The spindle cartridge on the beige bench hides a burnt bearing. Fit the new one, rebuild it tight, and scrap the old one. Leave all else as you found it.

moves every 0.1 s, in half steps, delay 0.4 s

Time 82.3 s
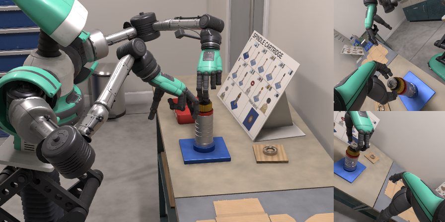C524 R504661595500600500600500508096t515488623i524605624m506606625r490540566l479539559e444650524 L529669648501600500519500598042t515482625i524425625m506425626r490460566l479461559e482636733

Lt500495500i500505500m500505500
Lt500489500i500510500m500511500
Lt500488500i500512500m500512500
Li500508500
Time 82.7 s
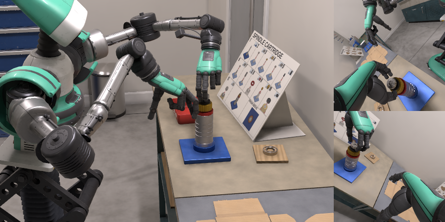C524 R504660595500600500600500508096t515488623i524605624m506606625r490540566l479539559e444650524 L529669648501600500519500598042t515482625i524425625m506425626r490460566l479461559e482637733

Lt500497498i499501499m500502498
Lt501489496i498503498m500505496r500500497l500500498
Lt502481493i498507497m500508495l501500497
Lt502482495r500500497
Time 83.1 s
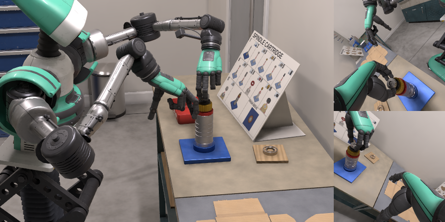C524 R504660595500600500600500508096t515488623i524605624m506606625r490540566l479539559e444650524 L529669648500600500519500598026t515474625i524433626m506432627r490460566l479461559e482637733

L500498500500480500500t501483495i499510498m500510497r500500497l501499497
L500498500502434501500r500500497e472482539
L500498500500402500500r500500497l500500498
L499498502498398499500t501483495r500500497l500500498
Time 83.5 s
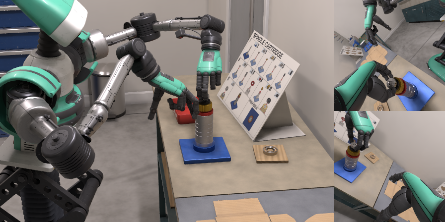C524 R504660595500600500600500508096t515488623i524605624m506606625r490540566l479539559e444650524 L529669648500600500519500598025t516472624i523433625m506432625r490460563l479461557e482637733

L500500503498400499500e471460523
L502500501500402500500r500499497l500499498
L502498501500402500500
L502498501500396500500
